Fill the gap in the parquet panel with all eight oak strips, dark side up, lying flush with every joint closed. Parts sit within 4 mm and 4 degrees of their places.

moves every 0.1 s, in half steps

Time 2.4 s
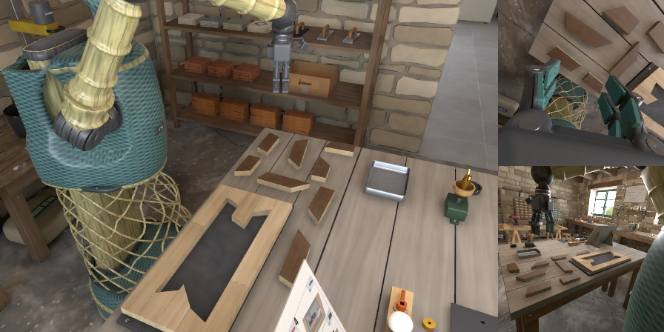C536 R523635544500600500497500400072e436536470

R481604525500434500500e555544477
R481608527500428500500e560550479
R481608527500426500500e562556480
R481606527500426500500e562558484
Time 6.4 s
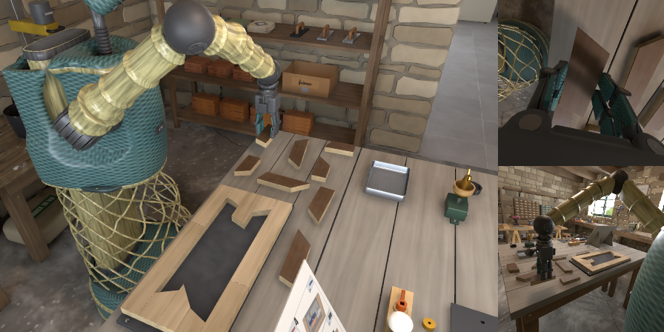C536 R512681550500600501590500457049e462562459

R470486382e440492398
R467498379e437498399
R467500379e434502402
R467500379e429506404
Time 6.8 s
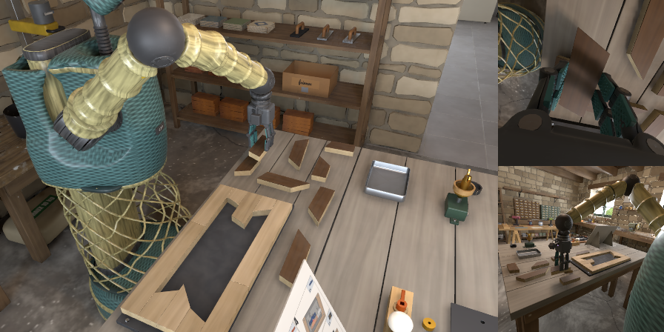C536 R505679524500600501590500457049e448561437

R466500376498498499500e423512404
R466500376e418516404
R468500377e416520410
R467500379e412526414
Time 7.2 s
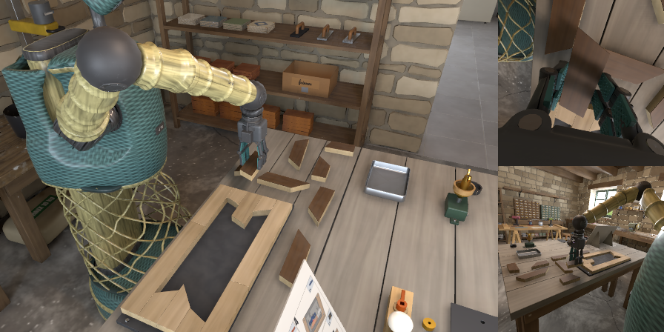C536 R498679497501600502591500458049e430564415

R467500379e408530417
R466500376e404534422
R468500377497498501500e402540428
R467500379e401546431
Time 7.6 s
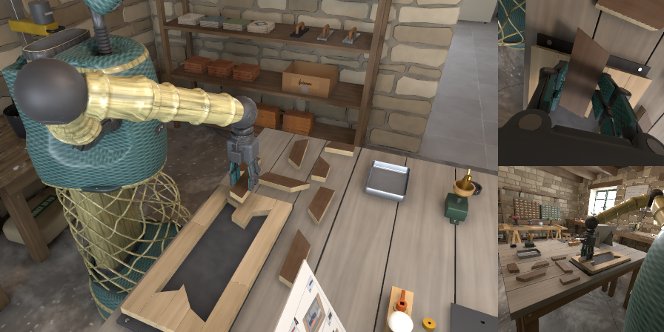C536 R491679471501600502591500458049e409573397

R468500377e398550437
R467500379e400552444
R470502384e407556452
R472506394e417556460
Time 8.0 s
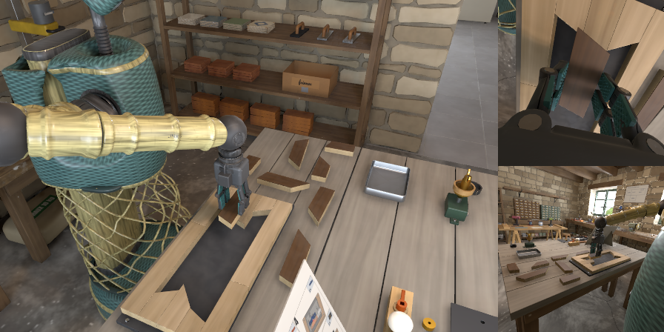C536 R484679445501600502591500459049e386585383

R480514423
R487518452
R496516479
R500510496
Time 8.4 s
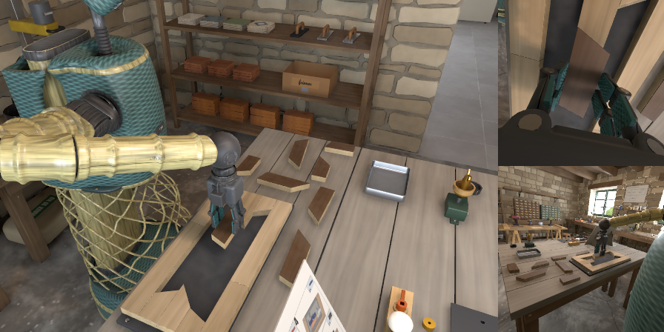C536 R481683433501600501591500459049e378592379

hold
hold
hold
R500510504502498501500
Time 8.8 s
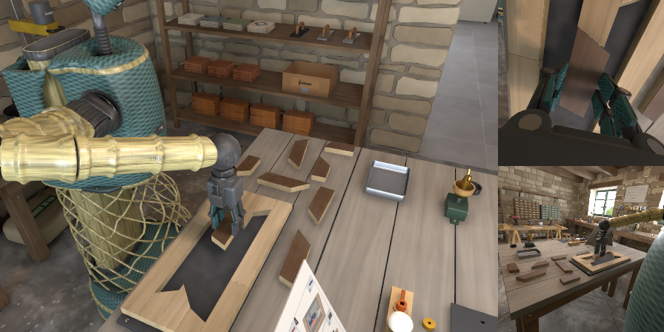C536 R481684433501600501591500459049e378592379

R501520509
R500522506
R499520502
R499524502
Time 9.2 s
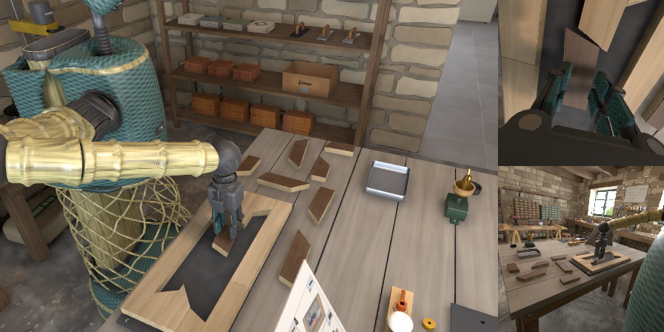C536 R481689433500600501591500459038e380593379

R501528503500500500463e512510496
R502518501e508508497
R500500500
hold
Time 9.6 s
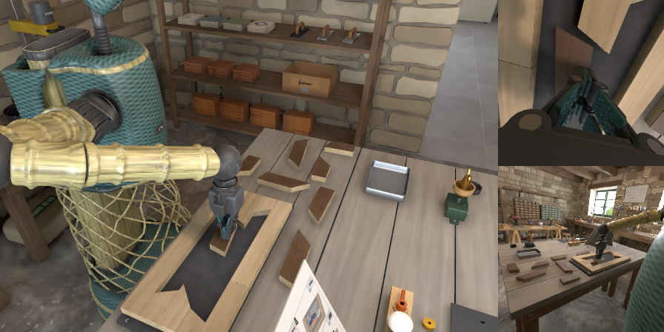C536 R481691433500600501591501460000e381594379

hold
hold
hold
R499492502500500500540
R499484502500498500540
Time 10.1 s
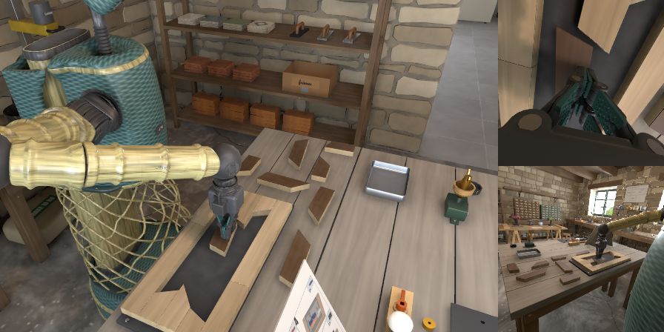C536 R481691434500600501591500460004e381593379

R496476500500490500540
R492474499497482501540
R486482498497480501524
R483492500500482500500
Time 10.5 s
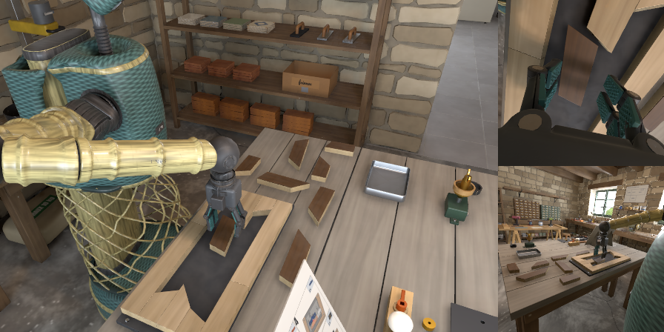C536 R479686433500600500595500470069e378593379

R487498499500490500500
R492500499500496500500
hold
hold
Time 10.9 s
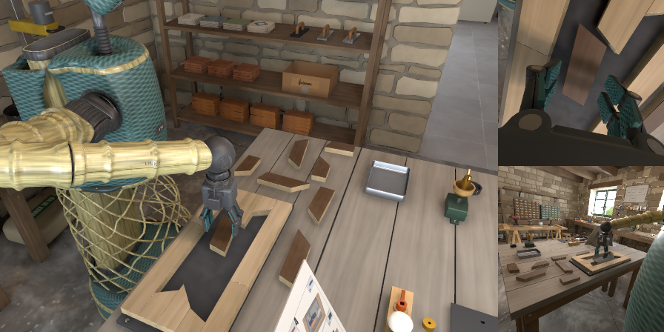C536 R477686433500600501597500475069e375595378

hold
R503512508497500501500
R504524512
R504530510e520504499
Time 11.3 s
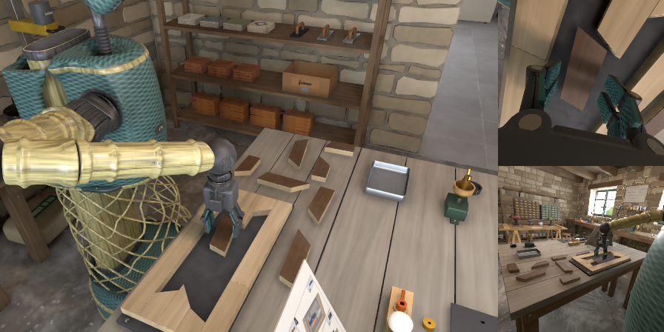C536 R478689434499600499597500475069e378593378

R500526504
R499516502
hold
hold
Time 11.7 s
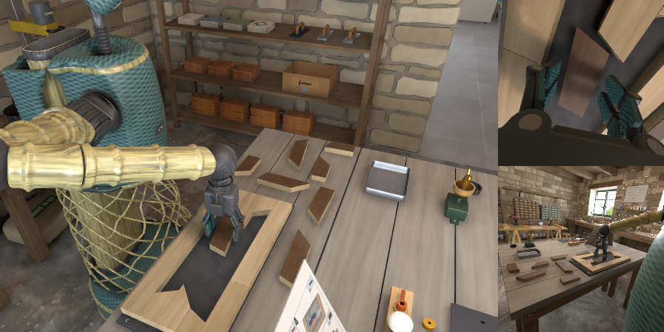C536 R478692435499600500597500475069e380595378

R499498502500500500468
hold
hold
hold
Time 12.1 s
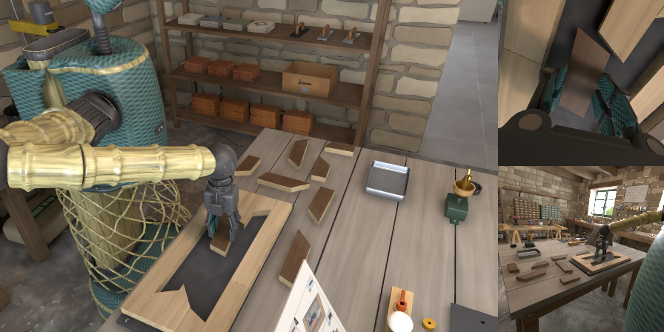C536 R478692435499600500597500475049e380595378

hold
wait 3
R502494501500502500500
R504492500500506500500
R509492495500514500500
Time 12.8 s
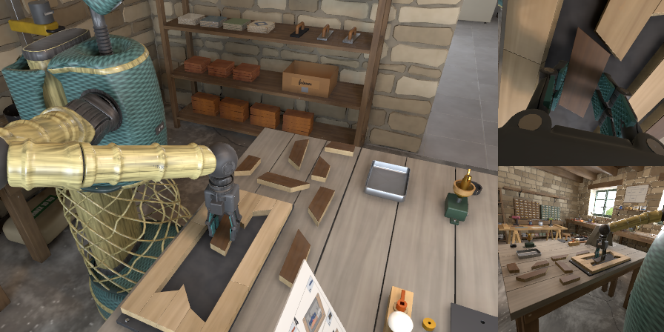C536 R478691434499600500596501471049e380594378

R511496494500520500500
R511498494500518500500
R508500497500512500500
R506502500498506499500
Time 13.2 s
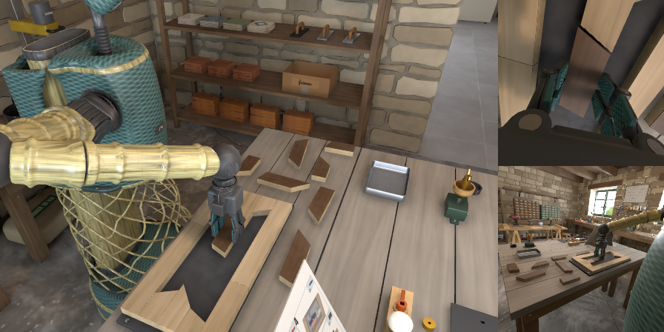C536 R480691433499600500592501460049e381593379

R503506503
R500504504500502500500
R499502502500502500522
R500500500500500500500
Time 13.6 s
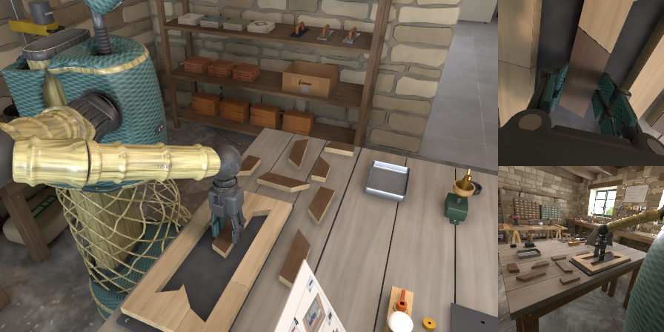C536 R481692433500600499591500459052e383592379

hold
hold
R499500502
hold
hold
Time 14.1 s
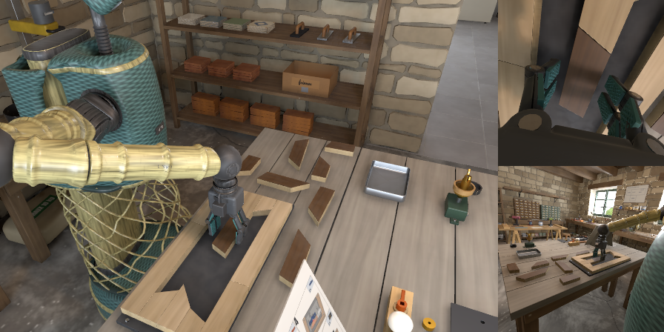C536 R481692433499600499592500460071e383592379

R499484502e494504500
R504468500
R525454486
R551448471500498500500
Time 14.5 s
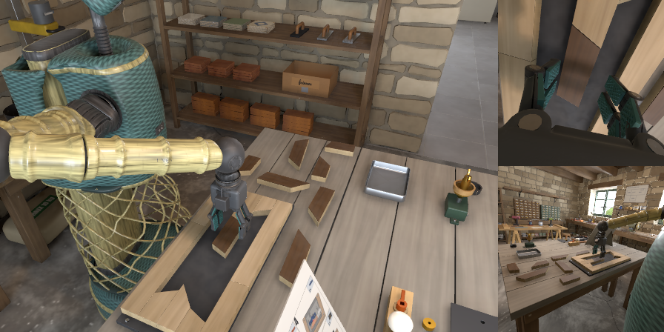C536 R484685431500600500592500460071e382591380

R575462455e539482511
R590482444500498500500e557490513
R599496437e567492516
R600500439501498498500e572496519
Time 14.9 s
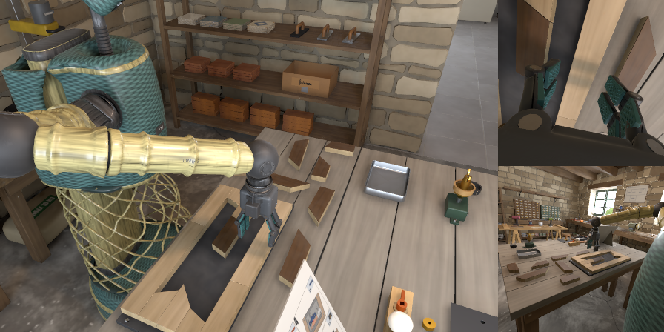C536 R504681419499600500592501461071e393588383

R600506441e573502517
R594516443499498497500e573508517
R572528456e560514512
R546534471
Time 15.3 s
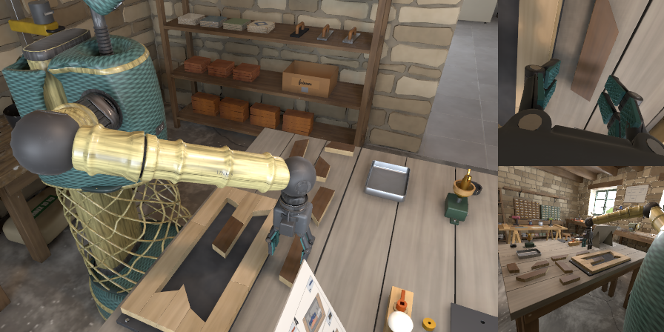C536 R522686408499600501593501462071e409590387

R521526487
R506516496
R500506500
R499502502
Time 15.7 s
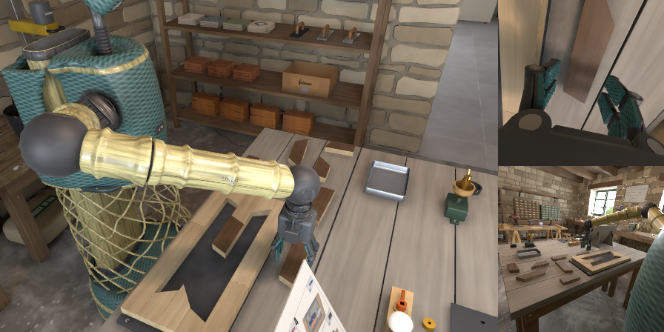C536 R524689407500600500593500462071e412591387

hold
hold
R503512510500498500500
R506524517
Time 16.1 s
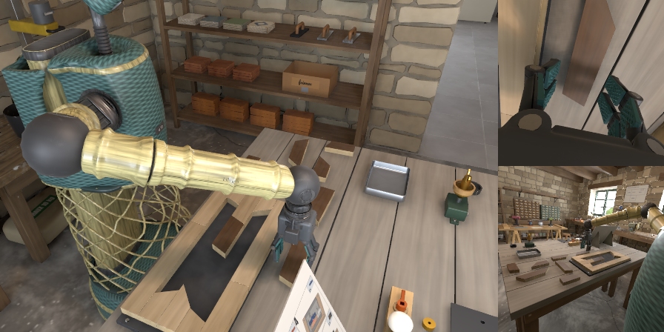C536 R524691408500600500593500463071e413591387

R505530515
R501528507
R499516502
hold
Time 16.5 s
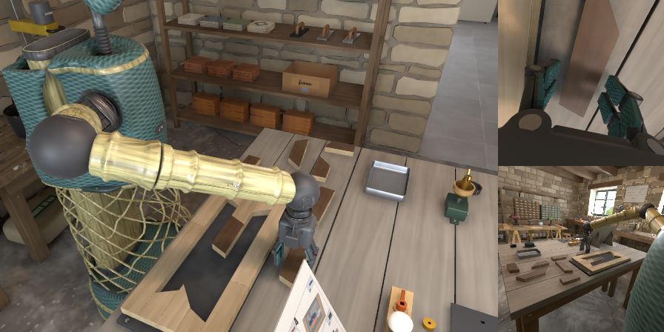C536 R524696409500600500593500463071e415592388

R501500503
R501500503500500500466
hold
R500498500
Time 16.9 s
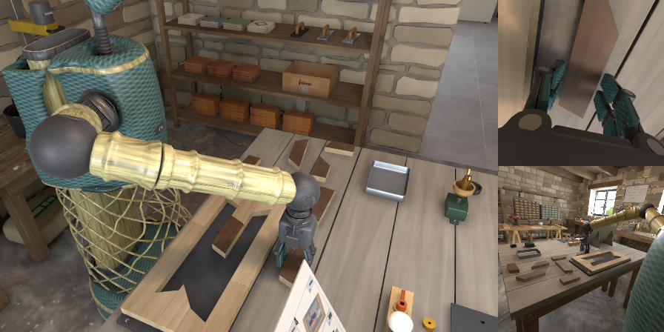C536 R525696409500600500593500463049e416592388

hold
hold
R499498502
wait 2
R499482502e493500497
R497464501500502500500
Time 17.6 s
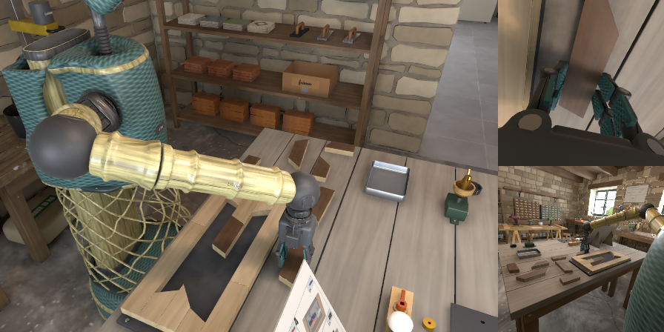C536 R524695409500600500593500463049e415592388

R491442501500518500500
R480428501500538500500
R461444501500562500500e451468499
R442470500500582500500e444474494
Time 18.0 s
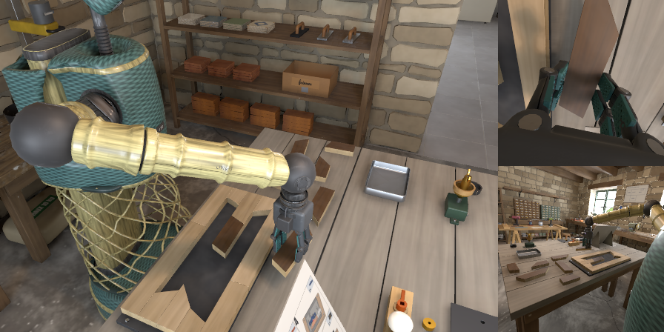C536 R520682409500600500579500439049e407586388

R437488496500592500500e444476494
R441492496499594502500e451474499
R446496500499592502500e457476504
R448498500500592500500e458474507
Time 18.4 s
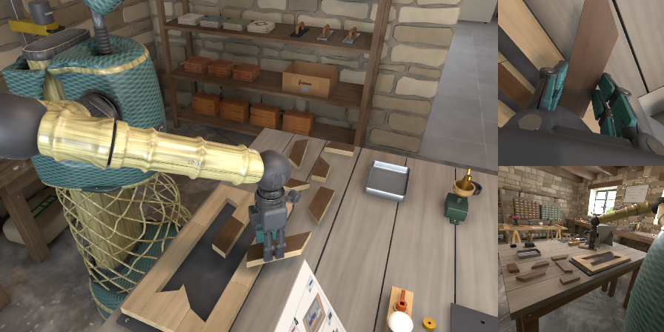C536 R507680408501600500521499402049e396581387

R449498499500594500500e460472508
R450498497502594501500e462470508
R449498499501594503500e464468514
R451498499499594502500e465466516
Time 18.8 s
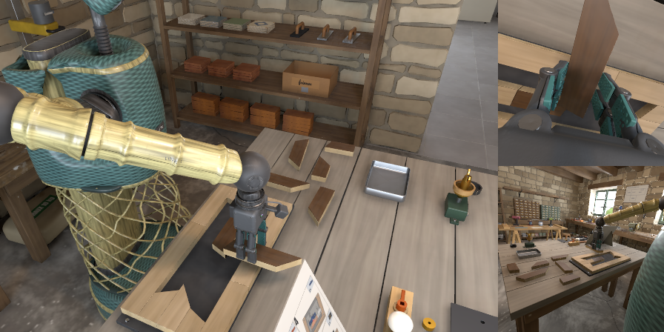C536 R495681408500600500451500413049e387574389

R451498499500592500500e465464518
R449498499500592500500e465460522
R444498499499592502500e467458528
R444498499499592502500e467454532
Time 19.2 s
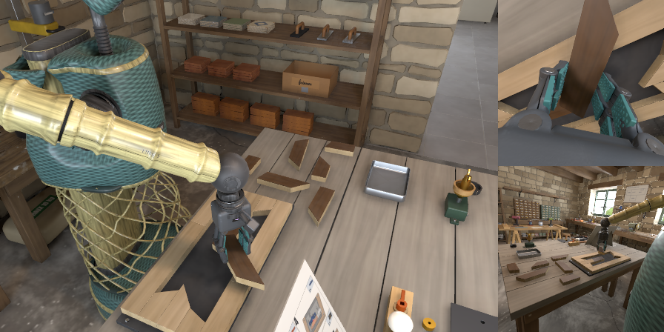C536 R484681407500600500406500465049e379566394

R440500499500594500500e467450538
R438504499500590500500e470450542
R447512498500572500500e480460533
R461518499499550502500e495472524
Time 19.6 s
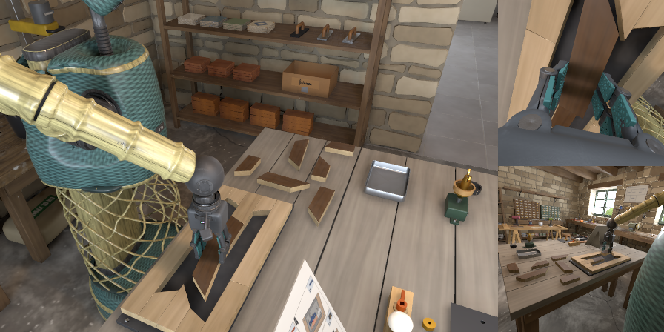C536 R471682407501600500404500529049e372556402

R480516501499526502500e504486512
R494512500e506498502
Re504500500
hold
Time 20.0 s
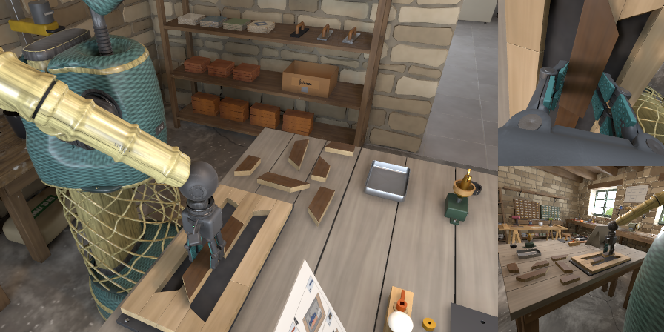C536 R469685406500600500408500540049e373555403

hold
R501502503
R502510501498500499500
R502514501
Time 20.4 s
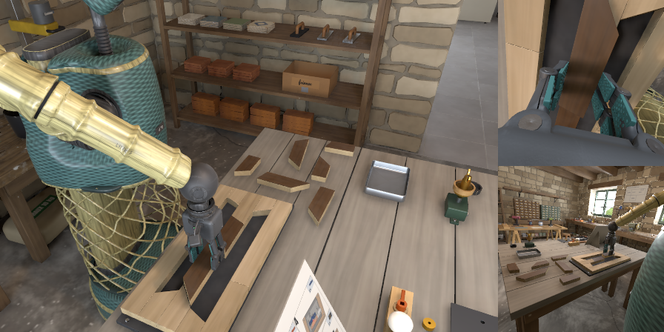C536 R469687406500600500408500540049e374554403

R500518500e509508493
R499524502e512512492
R499528502e516510493
R499518502
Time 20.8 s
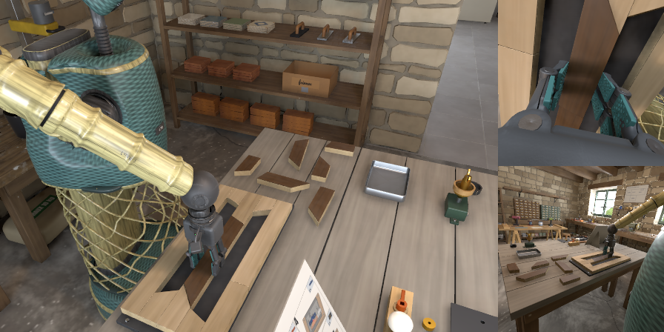C536 R469692406500600500408500540049e377556402

R498506504500500500522
hold
hold
hold
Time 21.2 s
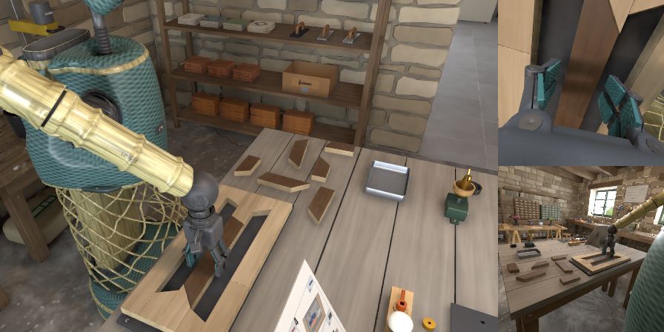C536 R469693407500600500408500540071e377556402

R500500500
hold
hold
R499484502
R502466505500498500500
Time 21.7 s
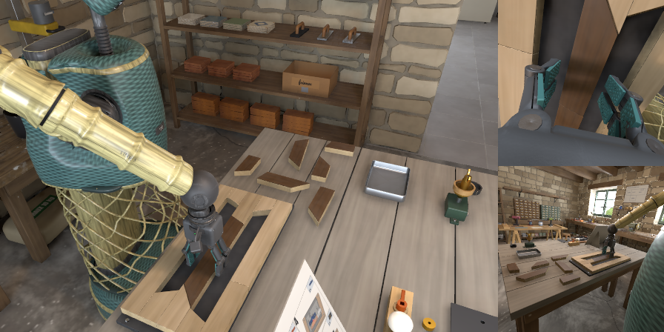C536 R469691407500600500408500540071e377556402

R512444524500488500500e481488510
R524432547500476500500e487488512
R541450575500466500500e518488514
R552474599500460500500e553490513
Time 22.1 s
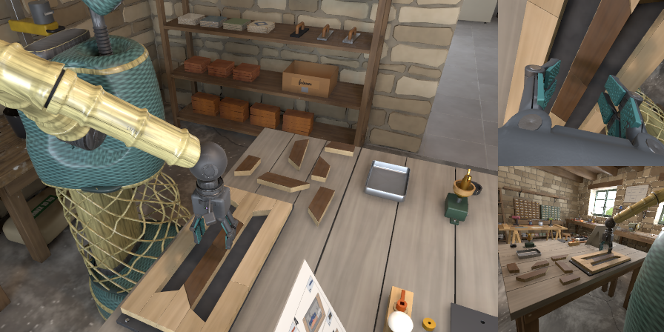C536 R475679419500600500402501521071e376553405

R559492610499454502500e571494512
R559498610502450501500e579500513
R558502612502446501500e583504514
R556502611503444499500e584506517
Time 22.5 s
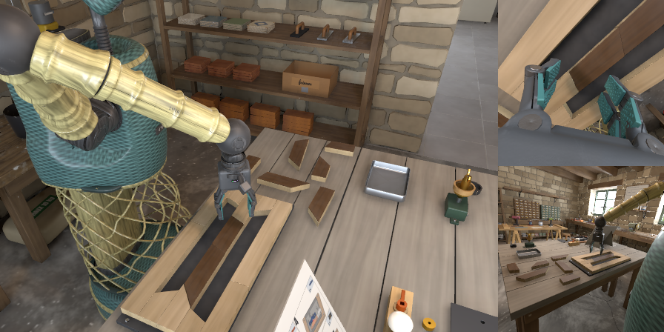C536 R488678443500600499402499482071e393552409

R558502612503444499500e584508521
R558500612503444499500e587510525
R558502612503444499500e588512527
R559502610503444499500e590512533
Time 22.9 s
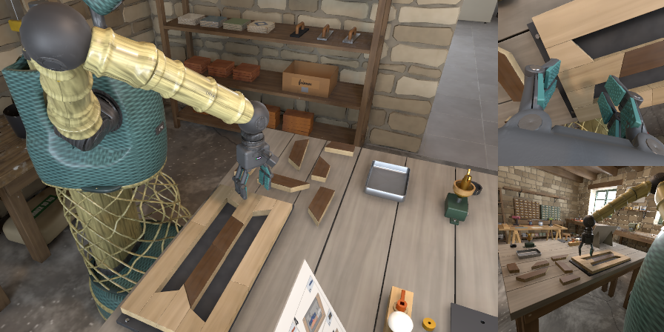C536 R500678467500600499418499443071e412553416

R559502610503446499500e590514539
R559504610501450498500e589518543
R556512611501454498500e593522548
R555522604503460499500e590524550
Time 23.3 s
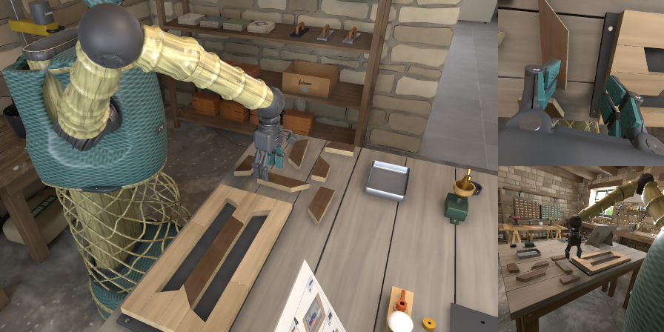C536 R512680491500600499444499417071e433556426

R542538578503468499500e577528540
R526546547503478499500e557530525
R512536522503488499500e534522512
R504520506e514512502
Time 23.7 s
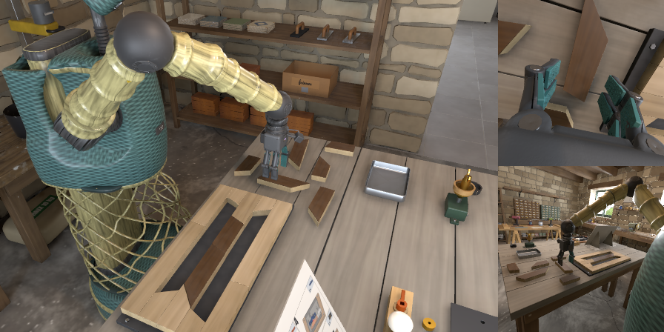C536 R517688500500600500456500410071e445561433

R499508502
R500504500
hold
R500500500
R500502500
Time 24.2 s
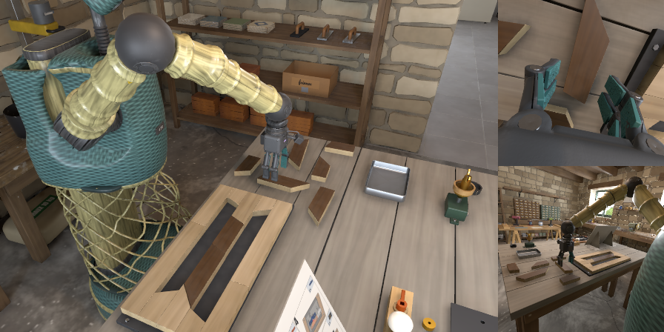C536 R517689500500600500456500410071e446562433

R508512497500498500500
R516524492
R516530493
R508528497
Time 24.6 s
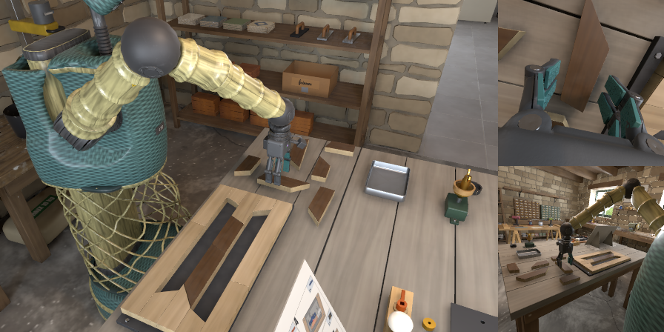C536 R520693499500600500457500410071e449564433

R502516501
R500504500
hold
R500498500500500500466
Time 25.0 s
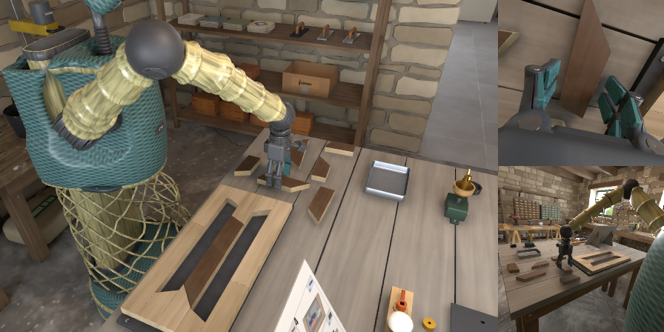C536 R520695499500600500457500410071e450565434

Re500504496
hold
hold
hold
hold
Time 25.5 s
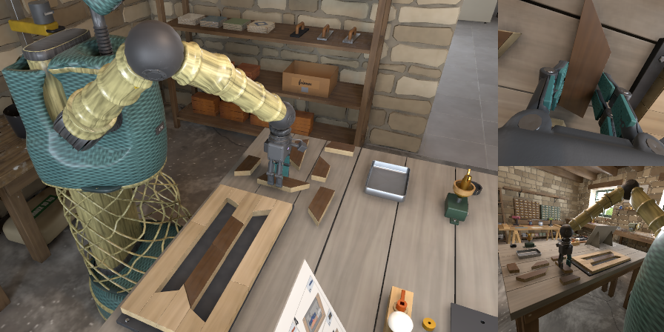C536 R520695499500600500457500410049e450565433

R499486502
R498468499
R494442489500494500500e464482481
R488426471500488500500e446482463
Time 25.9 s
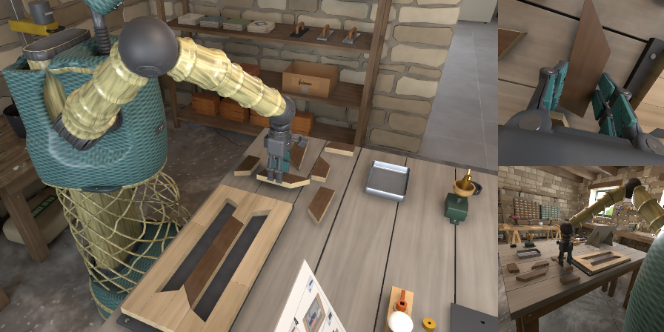C536 R520689498500600500459500409049e446563431

R474442436500478500500e431494435
R459470405500470500500e423514414
R454490391500464500500e417528406
R453498388499458502500e417536408
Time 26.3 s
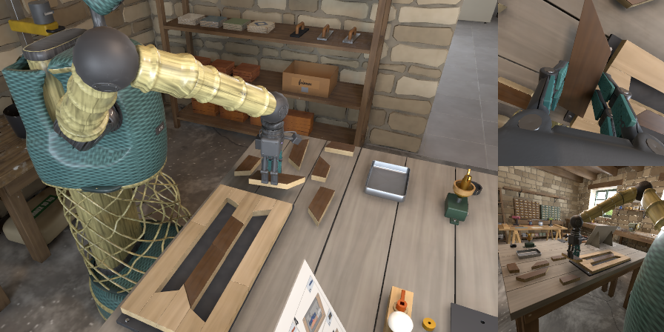C536 R512680479501600501479501402049e429565414

R453500388497454501500e414542413
R453500388497452501500e408546417
R453500388497450501500e406550423
R455500389497450501500e407550432
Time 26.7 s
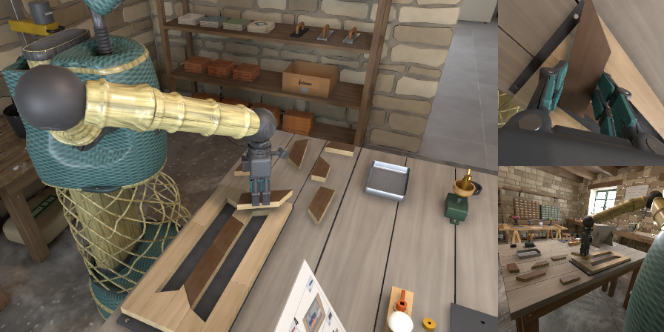C536 R502680455500600501515501401049e409575395

R455500389497448501500e405554437
R452500390499448502500e401562440
R453500388500448500500e403566447
R453500388498450499500e404568454
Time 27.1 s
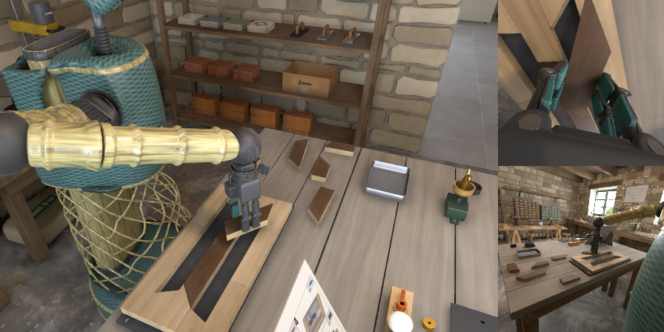C536 R492680430500600501552501415049e387589381

R454498391497452501500e410572461
R454500391497452501500
R453500388497454501500
R453500388497458501500
